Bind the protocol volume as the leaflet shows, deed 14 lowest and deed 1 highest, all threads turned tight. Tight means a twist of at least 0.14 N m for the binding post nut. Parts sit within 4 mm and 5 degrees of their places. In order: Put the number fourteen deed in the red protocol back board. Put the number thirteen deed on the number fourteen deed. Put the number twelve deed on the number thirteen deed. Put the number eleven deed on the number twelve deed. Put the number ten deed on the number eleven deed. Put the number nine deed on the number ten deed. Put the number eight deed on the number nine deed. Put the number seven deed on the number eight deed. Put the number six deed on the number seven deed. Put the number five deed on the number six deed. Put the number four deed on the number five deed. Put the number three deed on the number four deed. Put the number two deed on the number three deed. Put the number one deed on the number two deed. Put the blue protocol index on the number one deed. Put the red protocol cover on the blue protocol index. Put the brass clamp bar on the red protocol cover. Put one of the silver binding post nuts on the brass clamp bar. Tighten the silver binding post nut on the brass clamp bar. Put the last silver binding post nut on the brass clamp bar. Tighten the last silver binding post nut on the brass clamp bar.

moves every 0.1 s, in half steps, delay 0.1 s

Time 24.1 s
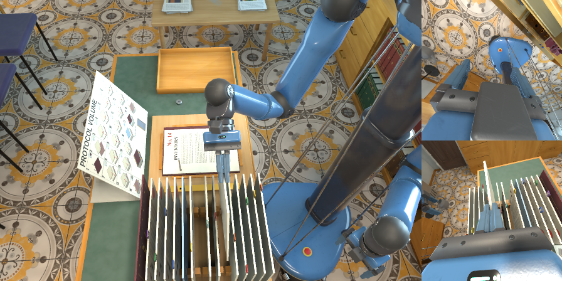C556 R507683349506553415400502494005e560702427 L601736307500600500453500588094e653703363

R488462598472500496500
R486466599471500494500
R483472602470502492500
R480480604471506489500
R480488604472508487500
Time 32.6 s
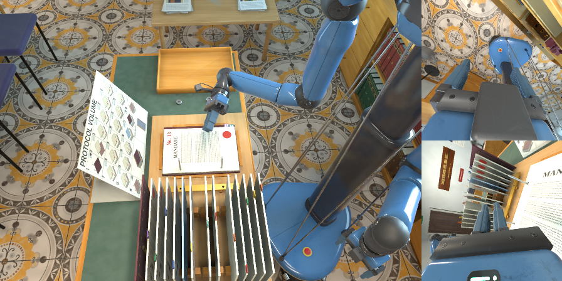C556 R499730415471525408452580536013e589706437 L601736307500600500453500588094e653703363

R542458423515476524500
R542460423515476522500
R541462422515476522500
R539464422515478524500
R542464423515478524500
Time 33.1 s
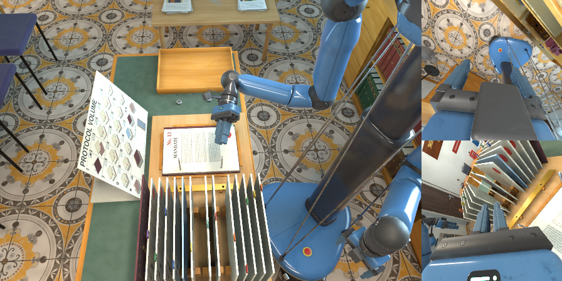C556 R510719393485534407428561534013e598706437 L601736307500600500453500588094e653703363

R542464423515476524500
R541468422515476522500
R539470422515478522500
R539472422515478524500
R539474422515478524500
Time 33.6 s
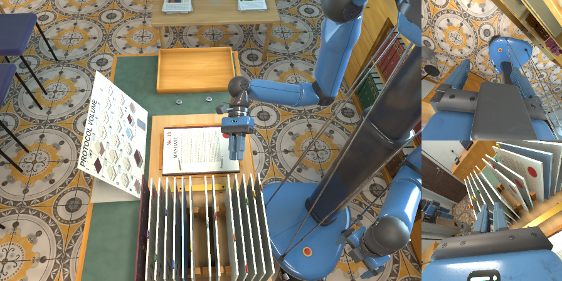C556 R521710372495546412411538525013e598705442 L601736307500600500453500588094e653703363

R538476421517478523500
R538480421517476523500
R537484419515476522500
R537488419515478522500
R538492416517478523500
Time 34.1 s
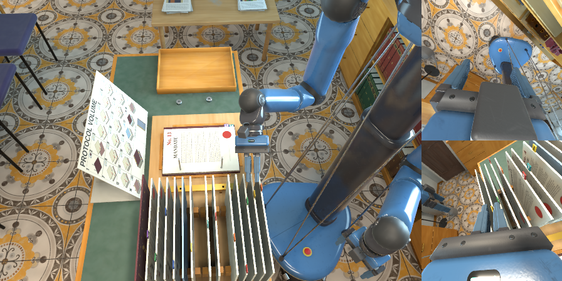C556 R532705350502559420401515509013e587706441 L601736307500600500453500588094e653703363

R536500415519478522500
R528510421516484517500
R522518433514488511500
R514522454510492507500
R505520473506496504500
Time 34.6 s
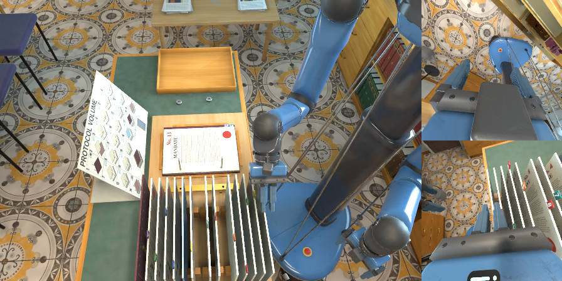C556 R539709331503571429400500495013e578706429 L601736307500600500453500588094e653703363

R501510488
hold
R500500500
hold
hold
hold
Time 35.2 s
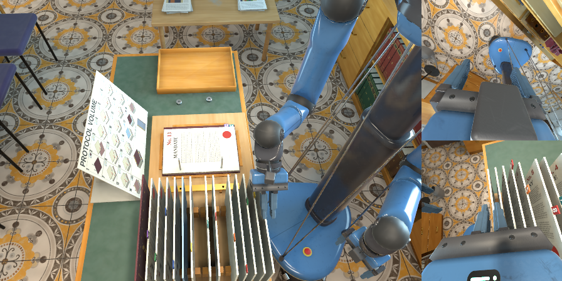C556 R539710329503572430400500495013e577706428 L601736307500600500453500588094e653703363

R501518502509500500500
R500536504516500501500
R499540503513500500500
R501538502511500499500
R501532502
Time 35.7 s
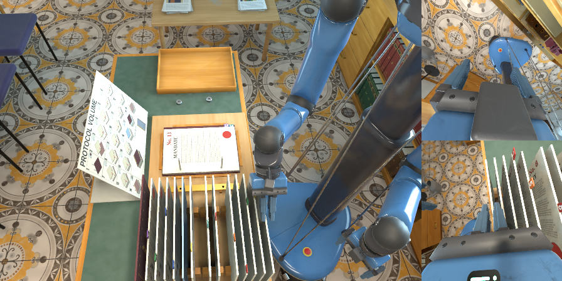C556 R539717330503578437400500495013e577705427 L601736307500600500453500588094e653703363

R500524500
R500512500
hold
R500500500
R500500500500502500487
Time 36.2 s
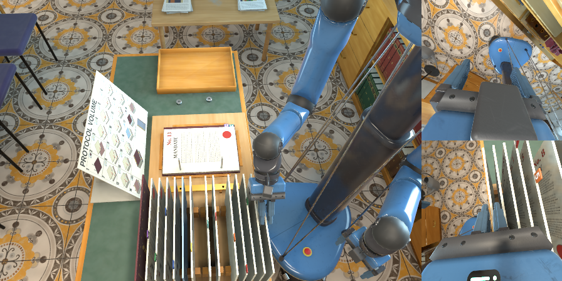C556 R539722330503579438400500495013e577706428 L601736307500600500453500588094e653703363

hold
hold
hold
hold
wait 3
R501488502
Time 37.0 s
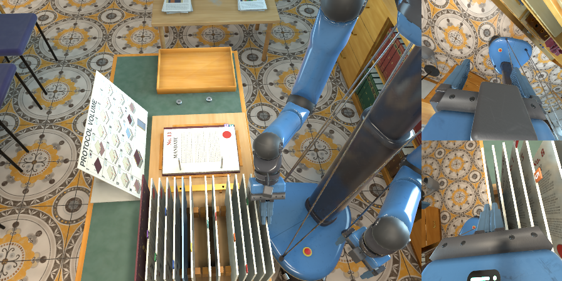C556 R539722330503579438400500496005e578706428 L601736307500600500453500588094e653703363

R501474502
R500454500498500501500
R499438503496500500500
R500424509493500499500
R499412518488500499500
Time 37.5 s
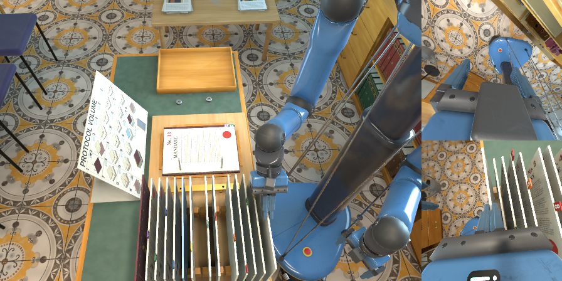C556 R539708331503577436400500496005e575705425 L601736307500600500453500588094e653703363

R494412540481502493500
R487420563475504485500
R483436578475508479500
R479452584475510474500
R477462588476512471500
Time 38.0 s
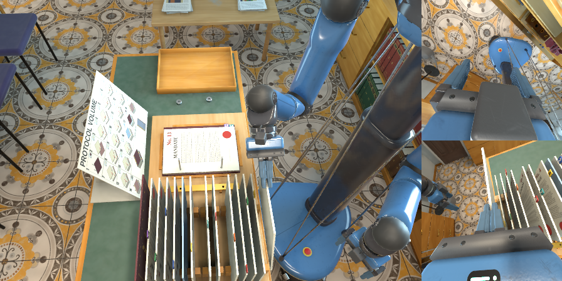C556 R535689348510561421401515500005e576706432 L601736307500600500453500588094e653703363

R477470588478512471500
R474476587478512472500
R472480588478514472500
R470484589478516471500
R469490589479516470500
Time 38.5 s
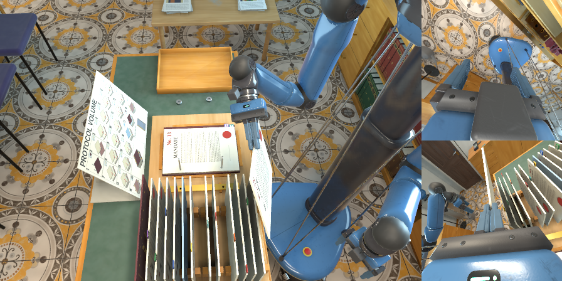C556 R529683370513542410408539505005e582706438 L601736307500600500453500588094e653703363

R468496588480516472500
R468502588480518472500
R467510586481520469500
R466516584481520469500
R465522582482520471500
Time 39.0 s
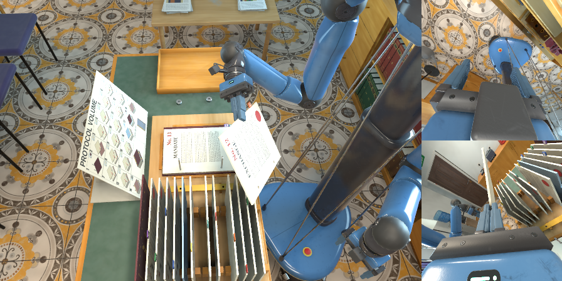C556 R519683397505520402426566510005e586707439 L601736307500600500453500588094e653703363

R464528578485522472500
R462536575485524472500
R463542572485524472500
R461548569487526471500
R459554565487528473500
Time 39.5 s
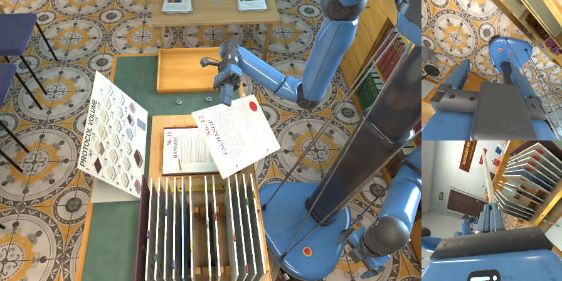C556 R509694417487508401448584514005e586707439 L601736307500600500453500588094e653703363

R459560559487528473500
R458564557488528475500
R457566555490528474500
R455568551490528474500
R456570549490530474500
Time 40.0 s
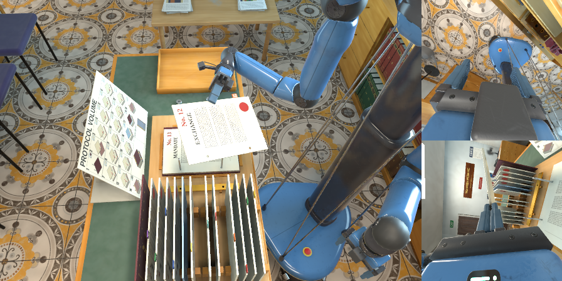C556 R497711433463505407473595516005e584707440 L601736307500600500453500588094e653703363

R458572548492530473500
R463574544493526475500
R468574537493522479500
R477566526495516485500
R486556517497512488500
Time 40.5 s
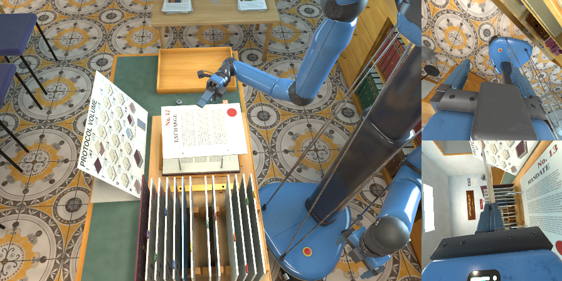C556 R488731444444509418496599513005e580706443 L601736307500600500453500588094e653703363

R493542510
R499528503
R500512500
hold
R500498500497500499500
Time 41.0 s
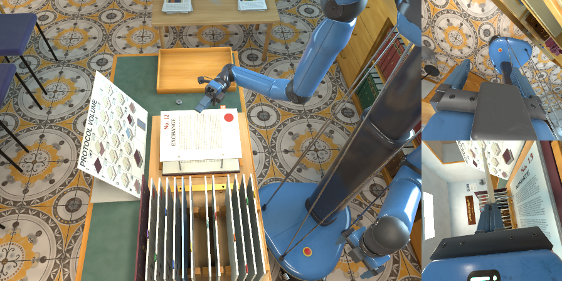C556 R487738445442511419500599513005e579706444 L601736307500600500453500588094e653703363

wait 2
R500500500
R500504500496500502500
R500508500
R501510502
R501512502
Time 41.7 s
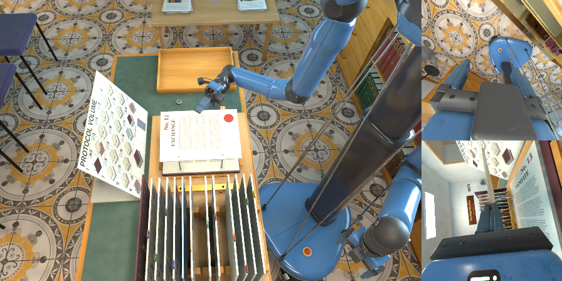C556 R486739445442509419499599512005e578706445 L601736307500600500453500588094e653703363

R502512499
R502506499
R500502500
hold
hold
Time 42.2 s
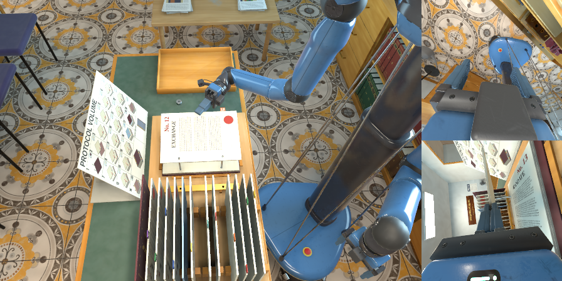C556 R486742445442509419499599512005e577706445 L601736307500600500453500588094e653703363

R502510499500500500500
R502526499
R499538498500500500500
R499546498502500499500
R500548500502500499500
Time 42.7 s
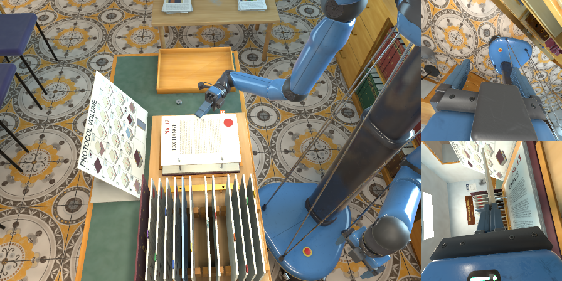C556 R486748445442510419499599513005e575706447 L601736307500600500453500588094e653703363

R500542500502500499500
R502530499
R502520499503500501537
R500510500
hold
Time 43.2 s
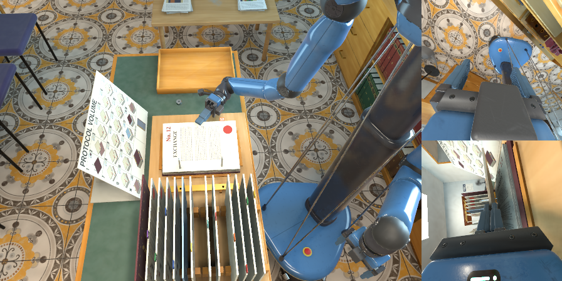C556 R486758445442513420499599517005e571705450 L601736307500600500453500588094e653703363

R502498499
hold
hold
hold
hold
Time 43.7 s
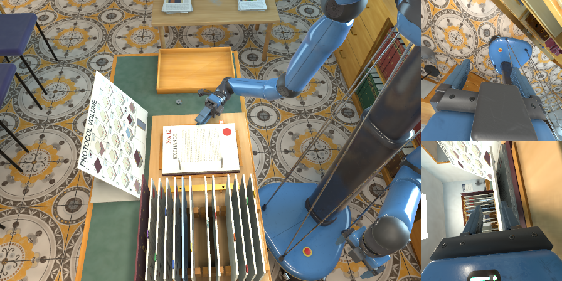C556 R487758445442513419499599516042e571705450 L601736307500600500453500588094e653703363

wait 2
R499500512
R500500524
R498498534
R498494534
R504476518503498503500
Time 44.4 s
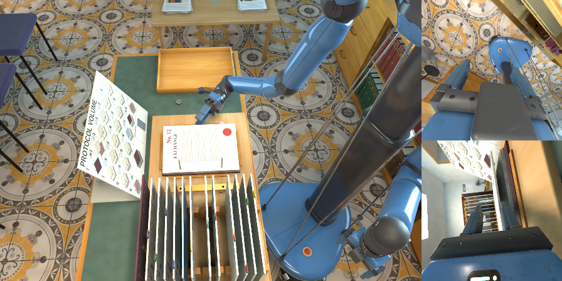C556 R486758449442513419499599516042e569704453 L601736307500600500453500588094e653703363

R511458495505492506471
R521446464510486513500
R529442438516482519500
R533444423517478523500
R531448420517476523500
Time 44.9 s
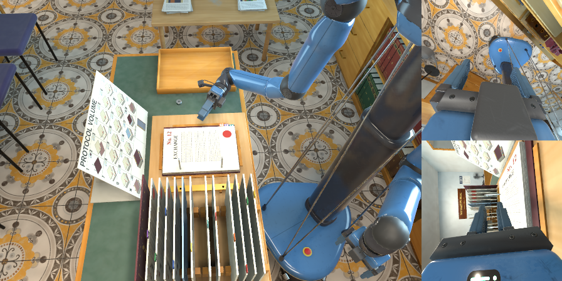C556 R491745443450515415486596525013e579706444 L601736307500600500453500588094e653703363

R531450420515476524500
R532454421515478524500
R530456422515478522500
R529456420515476522500
R530458422517476523500
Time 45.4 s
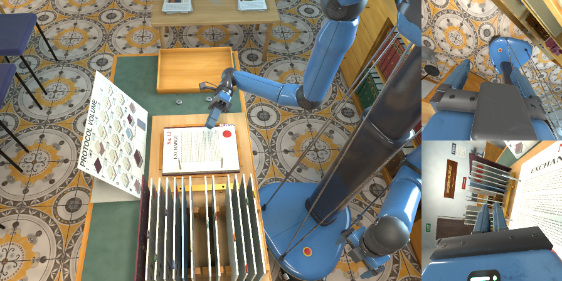C556 R500732421466521408460585534013e590706436 L601736307500600500453500588094e653703363

R531460424517476523500
R531460424515476524500
R529460425514478525500
R529464425515478524500
R532464426515476522500
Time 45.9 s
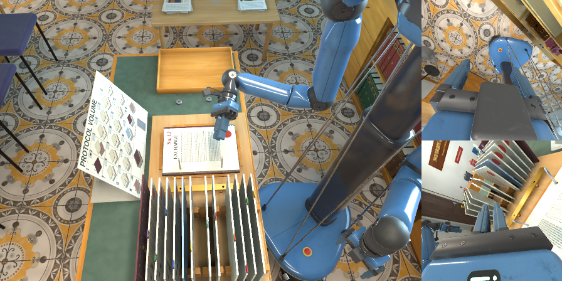C556 R508721399480530407435567535013e598706436 L601736307500600500453500588094e653703363

R532466426515476522500
R531468424515478524500
R531470424515478524500
R531472424515478524500
R530474422517478523500
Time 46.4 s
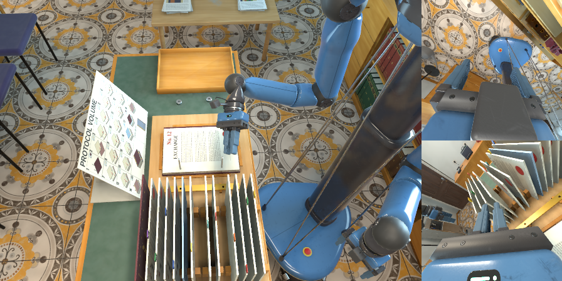C556 R517712379493542409415546528013e598706441 L601736307500600500453500588094e653703363

R530476422517478523500
R530478422515478524500
R531480420515476524500
R530484418517476523500
R529488416517478523500
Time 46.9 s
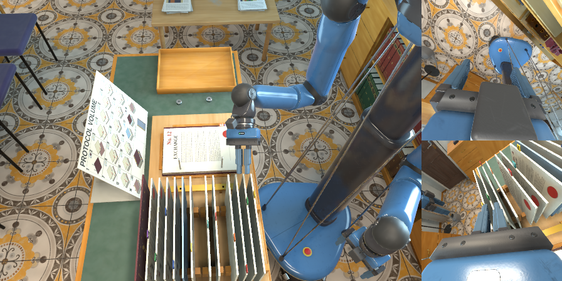C556 R525706357501555417403522514013e587706441 L601736307500600500453500588094e653703363

R526492413517478523500
R526500413518480520500
R523510421516484517500
R517518433515488513500
R509522452512492508500
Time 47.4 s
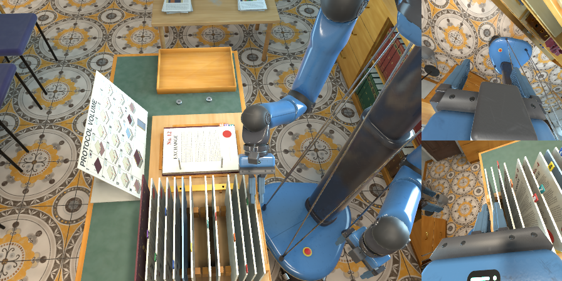C556 R532707334503569427400502498013e576705428 L601736307500600500453500588094e653703363

R504520470508496503500
R500510487
R501502497
hold
hold
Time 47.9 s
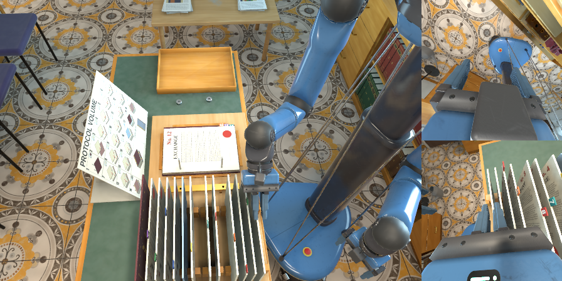C556 R533710329503572431400500495013e574705426 L601736307500600500453500588094e653703363

R499518503507500501500
R499536503513500500500
R499542503513500500500
R501540502512500501500
R501532502
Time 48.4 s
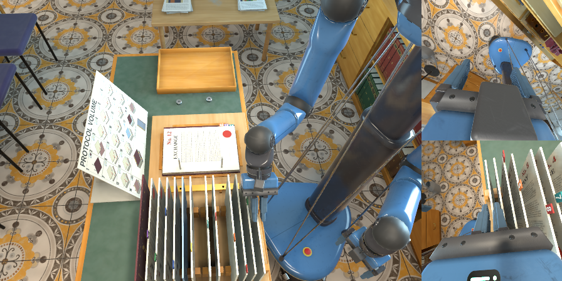C556 R533718329503578437400500495013e574705425 L601736307500600500453500588094e653703363

R501522502
R499512503
R500504500
hold
R500500500500500500487
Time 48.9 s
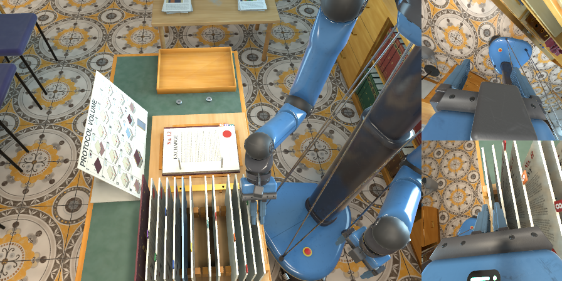C556 R533722329503579438400500495013e575705426 L601736307500600500453500588094e653703363

hold
R500498500
hold
hold
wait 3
R500486500
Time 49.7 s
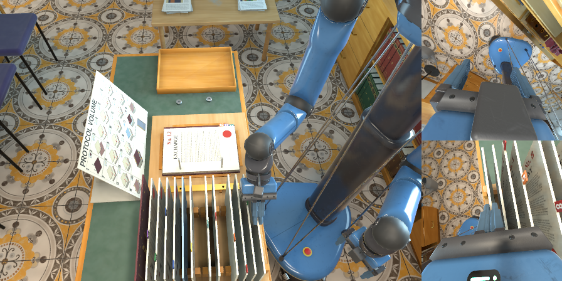C556 R533722329503579438400500495005e575705426 L601736307500600500453500588094e653703363

R500472500
R501456502
R500442504497500499500
R500422509493500499500
R499410516486500498500
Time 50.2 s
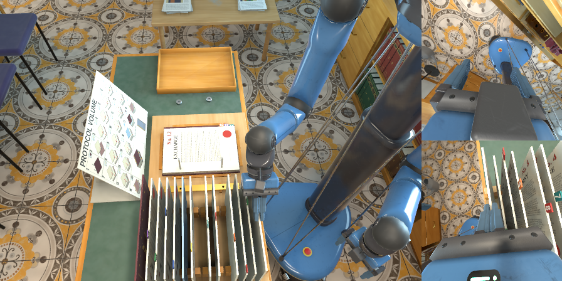C556 R533711330503578438400500495005e572704422 L601736307500600500453500588094e653703363

R496408535480502494500
R490412555474506488500
R485422568470508483500
R483432574470508478500
R479442578472510478500
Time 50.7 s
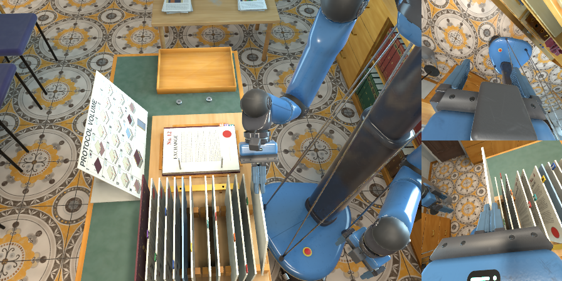C556 R530688343507562421401510499005e572705429 L601736307500600500453500588094e653703363

R475452580472512478500
R471462581473514475500
R468470583475516474500
R464478585477518473500
R461486586478520472500
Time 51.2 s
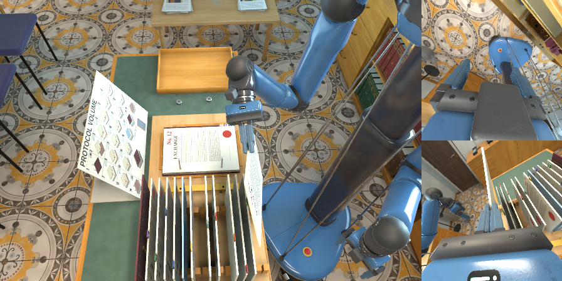C556 R523676366508538408406533506005e577706437 L601736307500600500453500588094e653703363

R459494587480520472500
R459502587481520473500
R460510585482520471500
R461514582484520470500
R462522579484522470500
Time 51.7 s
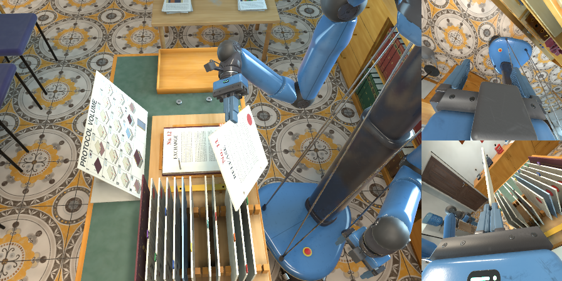C556 R512676390498521402420559514005e580706440 L601736307500600500453500588094e653703363

R463530577484522470500
R464540574484522470500
R465550571485524472500
R467558568485524472500
R468564565485524472500
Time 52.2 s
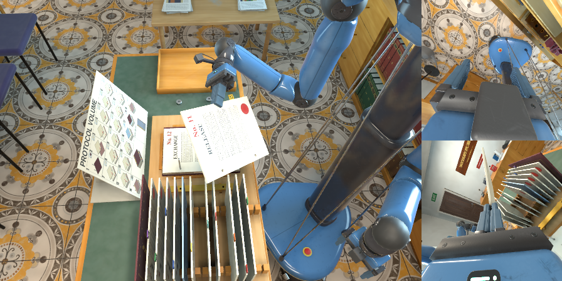C556 R502687411481510402442579519005e583707440 L601736307500600500453500588094e653703363

R468572563487526471500
R469578563487526471500
R472582564487526471500
R472584564487526473500
R473582561487526473500
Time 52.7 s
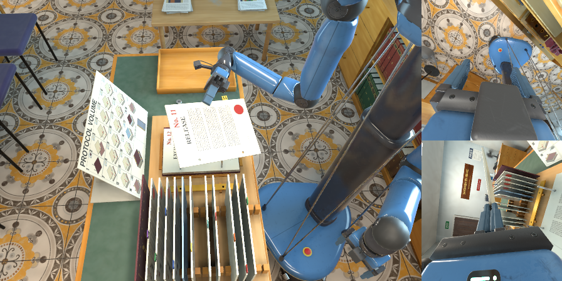C556 R494705427463506407467592519005e584707439 L601736307500600500453500588094e653703363

R474580558489526472500
R479580554490522474500
R482576548489518476500
R489568534492514484500
R493556519495510489500
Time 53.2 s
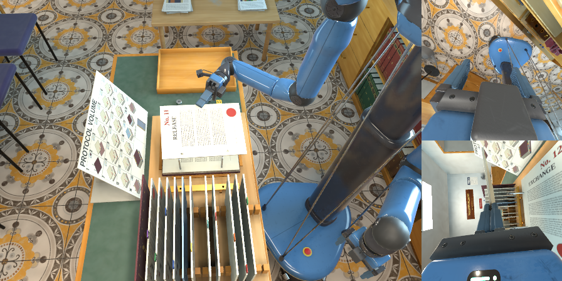C556 R487729443444509417495599514005e580706443 L601736307500600500453500588094e653703363

R495540509
R500526504
R501512502
hold
hold
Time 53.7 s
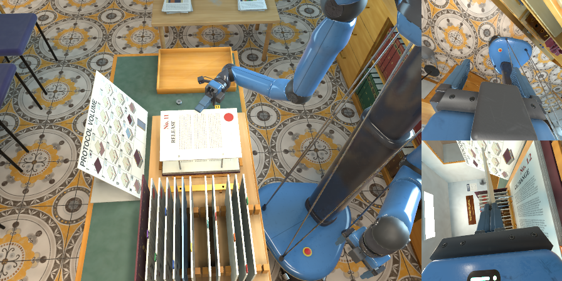C556 R487738445442510419499599513005e579706444 L601736307500600500453500588094e653703363

R502498499497500499500
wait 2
R500502500
R499506498
R499510498
R502512499
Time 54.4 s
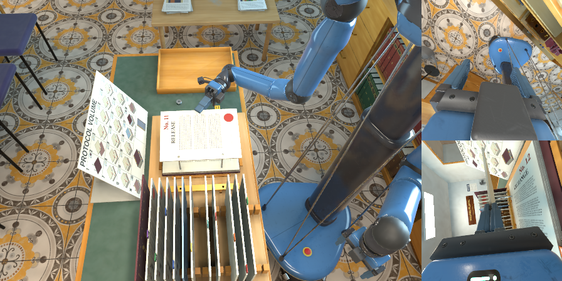C556 R487739445442510419500599512005e578706444 L601736307500600500453500588094e653703363

R503512501
R500512500
R500506500
hold
hold
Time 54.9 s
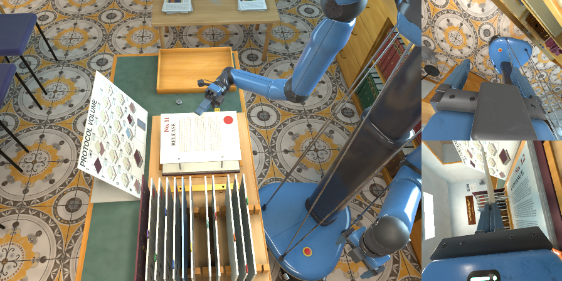C556 R487742445442510419500599513005e577706445 L601736307500600500453500588094e653703363

hold
R500512500
R500526500
R500536500500500500500
R500544500
